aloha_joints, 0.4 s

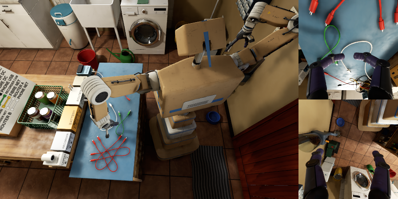R joints 10 131 7 129 -73 42 44, 227 -439 265, 0 0 -100, 0 100 0, 126, tips 0 -74 146, 0 74 147. L joints 26 140 -127 127 13 12 -27, -43 548 69, 22 1 -97, 4 100 2, 20, tips 0 21 129, 0 -16 129. Torso joints 566. Base. Camera -453 344 1077, 47 -9 -88, -24 -97 -3
[0.447, 2.438, -2.208, 2.215, 0.219, 0.206, -0.478, 0.16, 0.000, 0.021, 0.129, 0.000, -0.016, 0.129, 0.182, 2.292, 0.117, 2.255, -1.281, 0.732, 0.775, 1.00, 0.000, -0.074, 0.146, 0.000, 0.074, 0.147, 0.566, 0.000, 0.000, 0.000]

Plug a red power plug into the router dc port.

[0.477, 2.388, -2.379, 2.069, 0.273, 0.384, -0.962, 0.18, 0.000, 0.020, 0.130, 0.000, -0.019, 0.130, 0.182, 2.292, 0.117, 2.254, -1.281, 0.732, 0.775, 1.00, 0.000, -0.074, 0.146, 0.000, 0.074, 0.147, 0.566, 0.000, 0.000, 0.000]
